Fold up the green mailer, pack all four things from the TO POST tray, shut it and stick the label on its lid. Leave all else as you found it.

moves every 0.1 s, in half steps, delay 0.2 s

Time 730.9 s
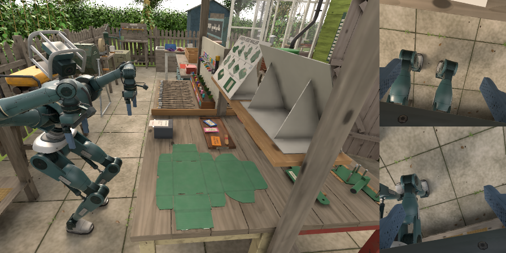C529 R391617429500600499500499400110e323584405 L422625524500600501500501400110e400581594

hold
R500496500 L500496500
R500488500e500488500 L500488500e500488500
R500474500e500474500 L500474500e500474500
R500462500e500462500 L500462500e500462500
R500454500e501454502 L500454500e499456498
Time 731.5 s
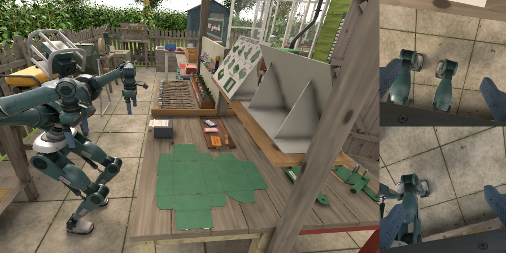C529 R391615429500600499500499400110e323583405 L422623524500600501500501400110e400580594

R500448500e499450503 L500446500e499452498
R500452500e501454502 L500452500e500454500
R500454500e500456500 L500454500e500456500
R500456500e500458500 L500458500e500458500
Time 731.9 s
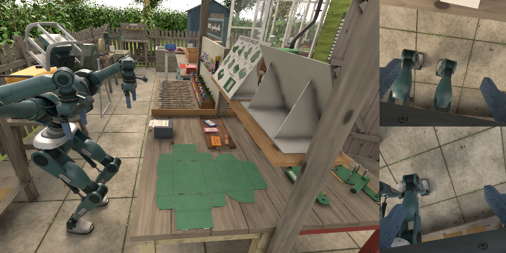C529 R391603429500600499500499400110e323571405 L422611524500600501500501400110e400569594

R500460500e500458500 L500460500e500458500
R500460500e500460500 L500460500e500458500
R500458500e500458500 L500458500e500458500
R500458500e500458500 L500458500e500458500
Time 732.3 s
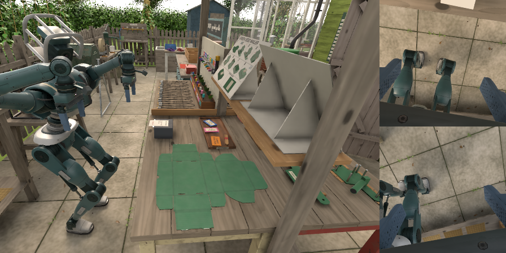C529 R391595429500600499500499400110e323564405 L422604524500600501500501400110e400562594

R500460500e500458500 L500460500e500458500
R500460500e500460500 L500458500e500460500
R500462500e500462500 L500462500e500462500
R500460500e500460500 L500460500e500462500
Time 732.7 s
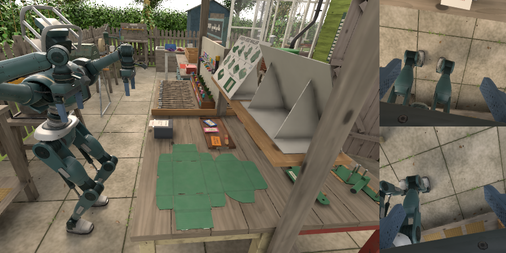C529 R391586429500600499500499400110e323554405 L422594524500600501500501400110e400551594

R500460500e500460500 L500462500e500460500
R500464500e501462497 L500464500e501460502
R500474500e501468494 L500474500e504464502
R500486500 L500486500
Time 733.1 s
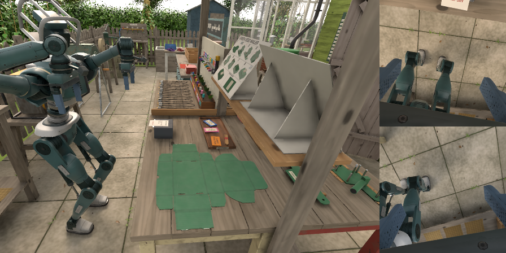C529 R391578429500600499500499400110e323547405 L422586524500600501500501400110e400545594

hold
hold
hold
hold
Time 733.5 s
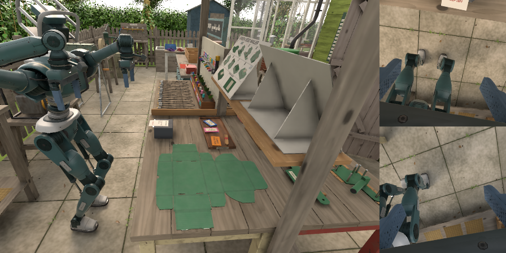C529 R391576429500600499500499400110e323543404 L422584524500600501500501400110e400540594

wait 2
B501497500
B502494501
B502491501
B503489501
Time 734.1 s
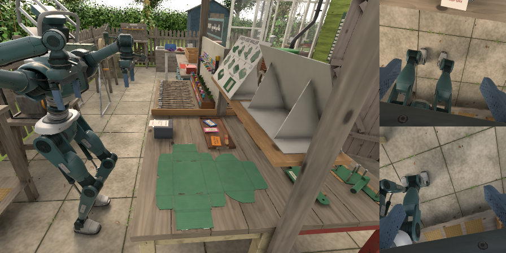C529 R391575429500600499500499400110e323543404 L422584523500600500500500400110e400540594

B503487501
B504484502
B505481502
B506479503
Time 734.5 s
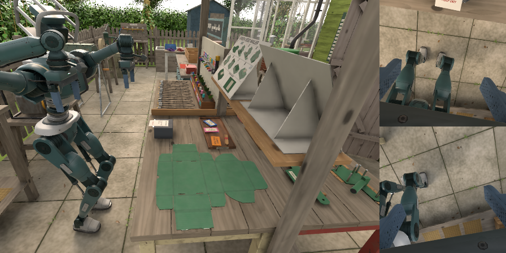C529 R392575424500600499501499400110e325543400 L424584518500600500501500400110e401540590

B507477503
B507474503
B508472503
B508470503
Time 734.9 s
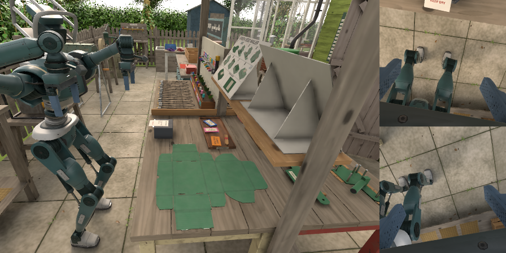C529 R396575415500600499501499400110e328543391 L426584510500600500501500400110e403540582

B508468503
B509467504
B510465504
B510463504
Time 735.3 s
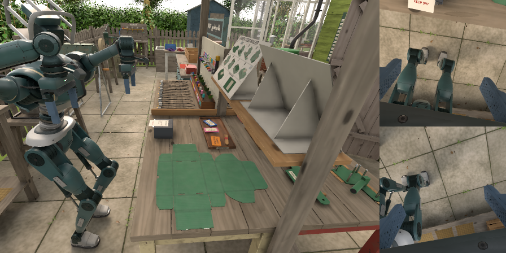C529 R401575401500600499502499400110e334543375 L430584497500600501503501400110e407540567

B510462504
B510462504
B511461504
B511460505
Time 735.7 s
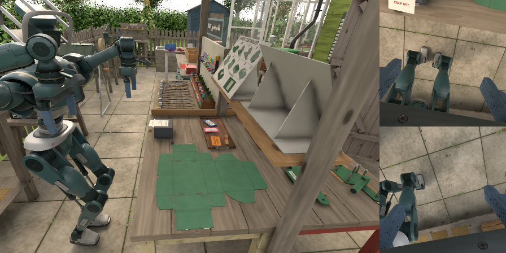C529 R406576388500600499503499400110e339543364 L435584484500600501504501400110e410540556

B511459505
B511459504
B511459504
B511459505
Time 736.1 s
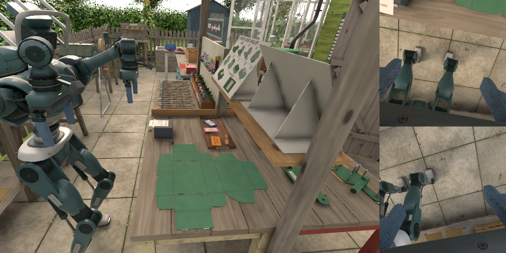C529 R413576372500600499505499400110e346543347 L440584468500600501505501400110e414540540

B511459505
B511460504
B511461504
B511461504
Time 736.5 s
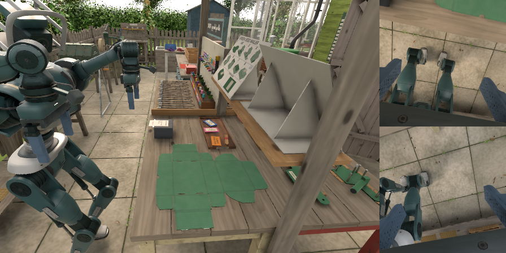C529 R421576354500600499506499400110e355543326 L446584450500600501506501400110e420540520

B510462505
B510463504
B509465504
B509466504
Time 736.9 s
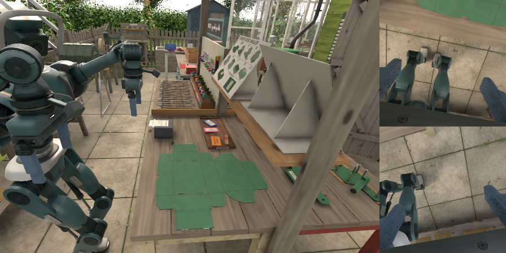C529 R427576341500600499507500400110e360543314 L451584438500600501508501400110e423540508

B509468504
B509469503
B508471503
B507473503
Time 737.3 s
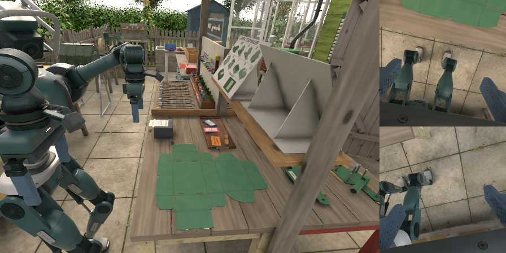C529 R432576328500600499509499400110e367543300 L456584425500600501509501400110e427540495

B506475503
B506477502
B506480502
B505483502
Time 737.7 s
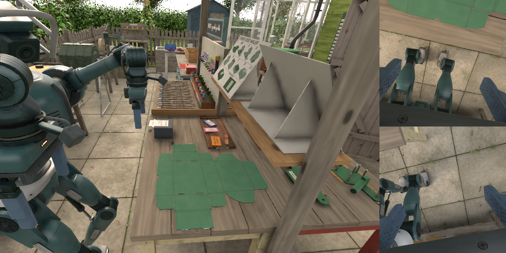C529 R437575318500600499509499400110e372543289 L460584415500600501510501400110e431540484

B504485502
B503488501
B502490501
B502493501
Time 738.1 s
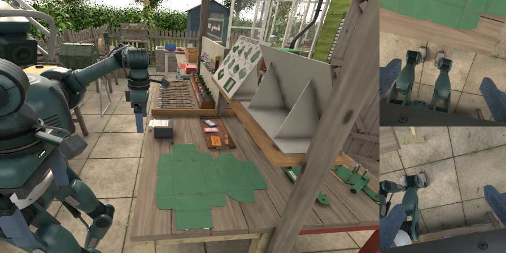C529 R440576311500600499510499400110e375543281 L462584409500600501510501401110e433540477

B501496501
hold
hold
hold
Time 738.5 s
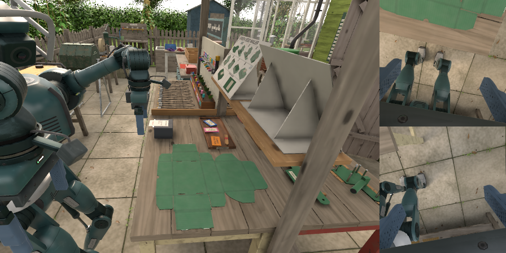C529 R442576309500600499510499401110e377543278 L463584406500600501510501401110e434540475

hold
L505504504500500500460
L526524528501500497460
L551546553499500496460
L562558566499500496460
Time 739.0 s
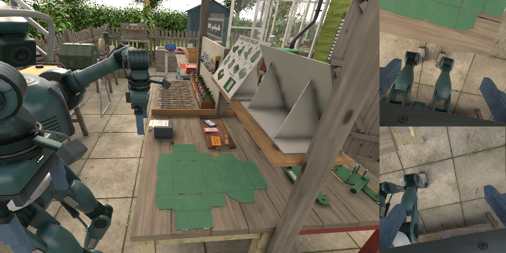C529 R441576309500600499510499401110e377543278 L463584407500600501510501401108e434540475

L565560570501500494460
L564560568501500494460
L564558568500500493460
L565558567500498493467
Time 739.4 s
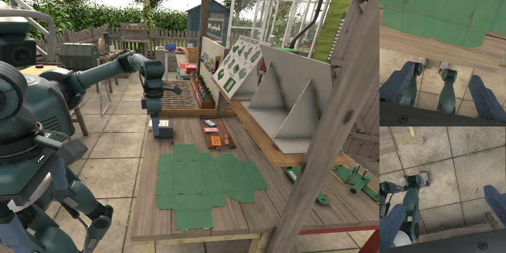C529 R441575309500600499510499401110e377543278 L475595419503600501510500401072e435547483

L564558565501498494500
L562558566501500494500
L564558568500500493500
L564558568
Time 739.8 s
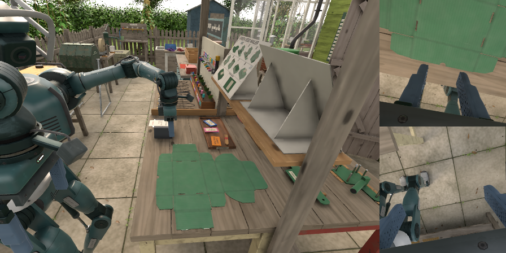C529 R441575309500600499510499401110e377543278 L488607434507600501511500401036e436555490

L565558567501500494500
L564558565501500494500
L559554561500500493500
L537534540
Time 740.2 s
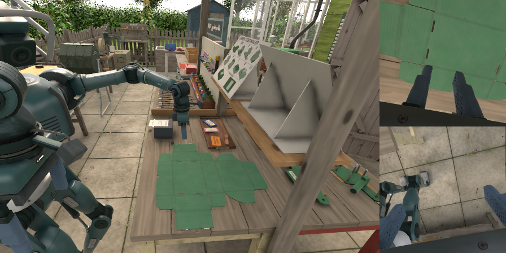C529 R441575309500600499510499401110e377543278 L501620449511599501511500401030e436563494

hold
hold
hold
L500500500
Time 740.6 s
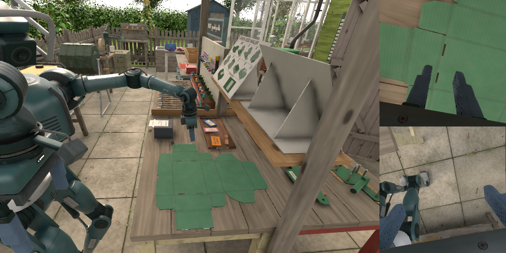C529 R441575309500600499510499401110e377543278 L509627458514599501511500401030e437568494

hold
hold
R503504498502502499500
R507508495504504499500
R510514490509506499500
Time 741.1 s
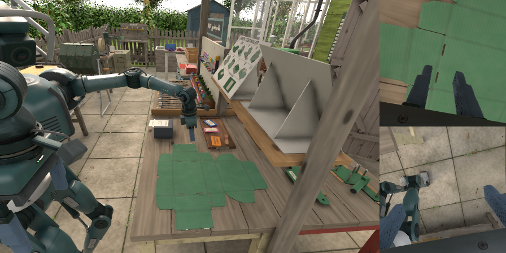C529 R441576309500600499510499401110e377543278 L509627457514599501511500401030e436568494

R516520489512508497500
R523528487515510497500e510546483
R527536486518512498500e515556483
R534544489521514498500e520562484 Le499492498
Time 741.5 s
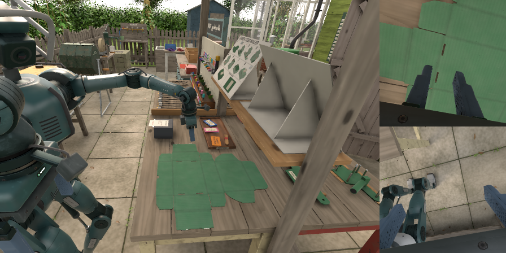C529 R444579307502600507505507400110e377547276 L509627457514599501511500401030e436568494

R540552495522514500500e527566486
R546558503522514500500e536574490
R552566513523514501500e546578493
R560572524522510504500e553582500
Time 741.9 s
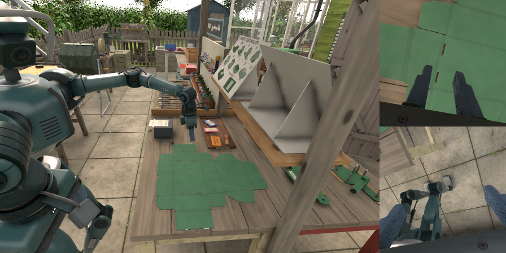C529 R452589305504598522495522403110e382560273 L509627457514599501511500401030e436567493

R565576538521508505500e563578508
R569576555519506506500e571576519
R574572573517502508500e581572529
R573572588513500508500e588562539
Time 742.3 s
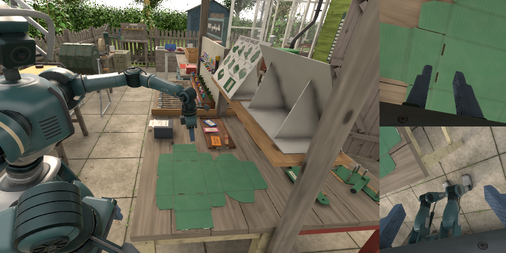C529 R466606313502592539486538409110e397581275 L509627457514599501511500401030e436567493

R573568603507498507500e592552549
R571558614502496506500e596538558
R566548622499492506500e597524567
R560542631493490505500e596514577
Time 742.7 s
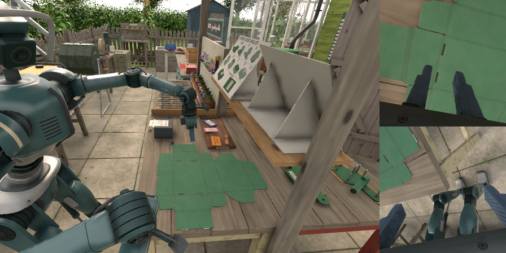C529 R480619331496589545485544411110e411591282 L509627457514599501511500401030e436567493

R553534631488490501500e590502582
R548526630485488496500e582490584
R541518620483488492500e573482586
R535510614479490490500e563476585
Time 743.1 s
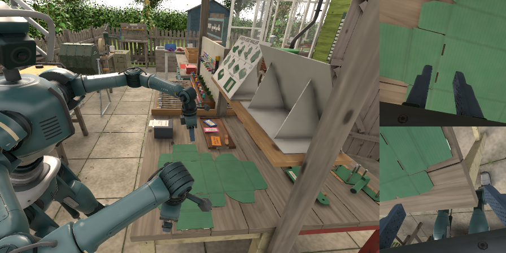C529 R492627358491592539490538408110e432594298 L509627457514599501511500401030e436567493

R531504605477490487500e556468585
R527500593477490484500e544466579
R522496582479490483500e536464574
R519492570480492485500e527466568
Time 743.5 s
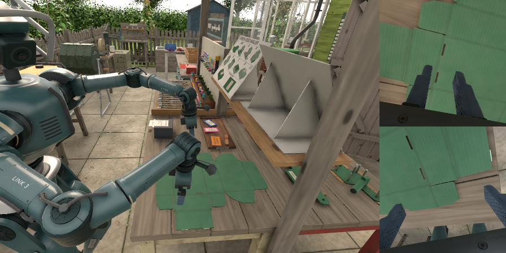C529 R499629382495597523500523403110e446589317 L509627457514599501511500401030e436567493

R519490560481494484500e522468565
R517490549484494484500e516468552
R513490540487494485500e512470543
R510490529489496488500
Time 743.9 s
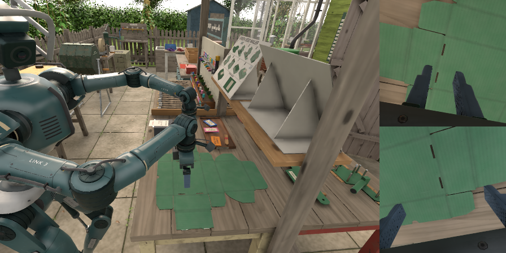C529 R503628397506599509508508401110e452582333 L509627457514599501511500401030e436566493

R507492522492498491500
R503496512
R502498503499500498500
R500500500
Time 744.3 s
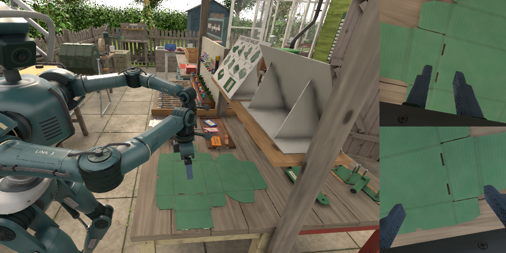C529 R505626402513599502511500401110e454577340 L509627457514599501511500401030e436567493

hold
hold
R508532502500500500470 L501542504
R517564503 L500586507
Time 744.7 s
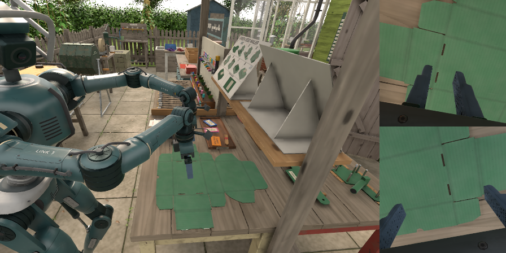C529 R505626403514599501511500401110e454577341 L509627457514599501511500401030e436567493

R521580505 L499608513
R521578505 L501604512500502500500
R518578505 L498604511
R519576506 L498596508
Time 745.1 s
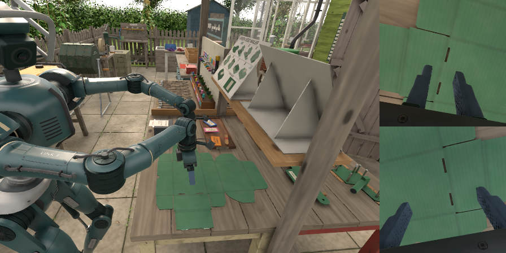C529 R508639404513599501511500401086e454582344 L509644459514599501511500401030e437574494

R521576505500502500500 L499562506
R518574505 L501524502
R511560502 L500516500
R503544501 L496530498
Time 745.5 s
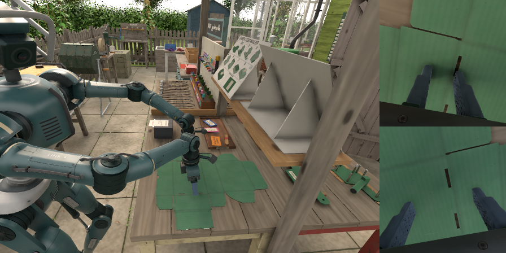C529 R512655405513599501510500400080e453589350 L509660461514599501510500400030e437584492

R483524492500500500500 L480532492499500503500
R462524483499500506500 L459532482500500507500
R439526474498500511500 L433532473499500513500
R424526467497500514500 L417532467497500514500
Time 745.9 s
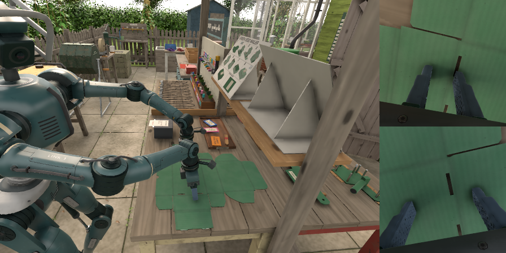C529 R511660404515599502510501400080e452593352 L508660460515599502510500400030e437584492

R415526464497500514500 L409532466497500517500
R414526462499500516500 L406532465497500517500
R415526464499500516500 L407532464497500517500e489500520
R416526466499502516500 L410532467497500517500
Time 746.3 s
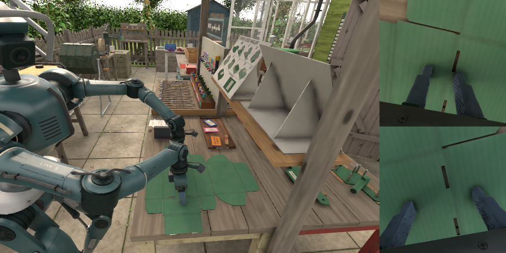C529 R498660399510599501510500401080e451593339 L494660454510599502510501400031e435582497

R425526469497502514500 L419532471496500515500
R438526472497502514500 L431532477497500514500
R458526481498500511500 L451532485
hold
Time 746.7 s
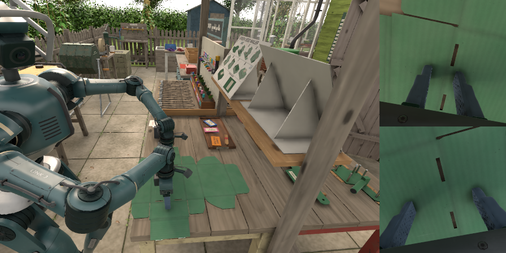C529 R484660393504600501510500400080e449593328 L481660448504600501509501400031e433580501

hold
hold
R493526497 L497500507498500508470
R499526498 L515476521
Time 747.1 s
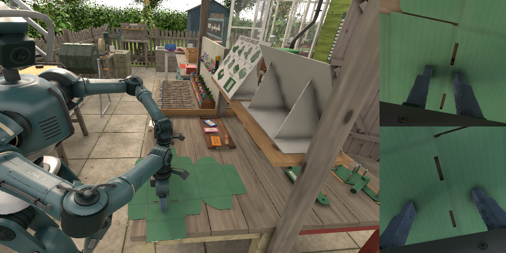C529 R482660392502600501510500401080e448593325 L478661447503600501510500400030e433580501

L544472543498498501500
R499526498 L563482561500496500500
L571498568500496500500
L572504567500496500500
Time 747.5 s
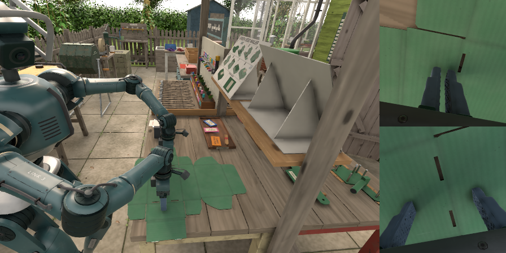C529 R482660392501600500510500401080e448594326 L482657453500600500510500401004e432579503

L565508562
L556512554500498500500
L539524532
L520534508
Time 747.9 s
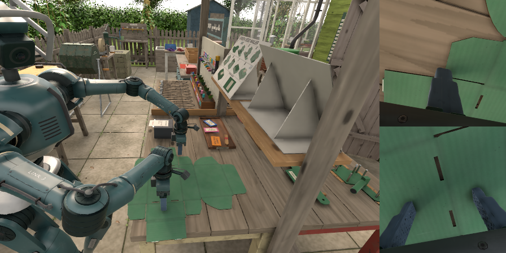C529 R482660392500600500510500401080e448594326 L497657469500600500513500401000e433581500

L509528489
L506510481
L505502482
L504494488
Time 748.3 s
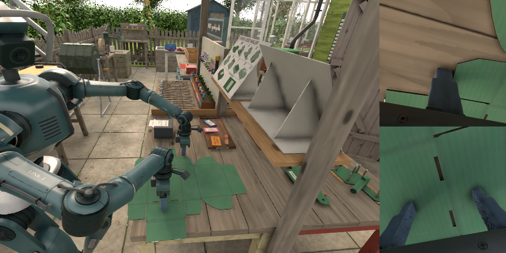C529 R482660392500600500510500401080e448594326 L500661469500600500513500401000e434584498

L504480488
L504468485
L506460477
L505458465
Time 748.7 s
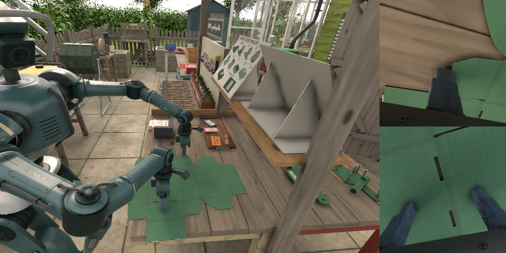C529 R482660392500600500510500401080e448594326 L500658468500600501514501401000e435583497

L507462447
R500526500 L510470430
L510486416490500500500
L511504413486500500500
